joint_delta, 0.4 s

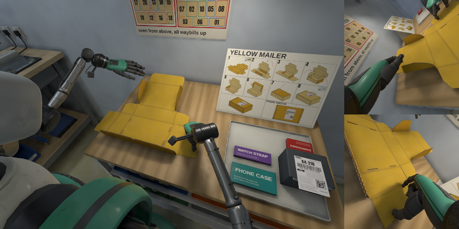R joints 18 54 -15 122 55 -67 1, 471 -217 796, 0 0 -100, 83 56 0, 47, tips 14 4 123, 15 89 124, 6 43 74, -10 40 66, -22 39 59. L joints 65 26 -22 68 72 -76 -62, 684 188 912, 31 -10 -94, -32 92 -20, 21, tips 58 -100 79, 27 -137 104, 5 -135 117, -18 -139 103, -41 -113 93. Torso joints 190. Base. Camera 102 -326 1392, 61 30 -73, 35 -93 -9

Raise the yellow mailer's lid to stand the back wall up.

R499496492490498503492503t498499501i501503500m500500500r500500500l500500500 L503498499495499500499479t475521515i502523516m501595451r508603460l518575464 B500500500
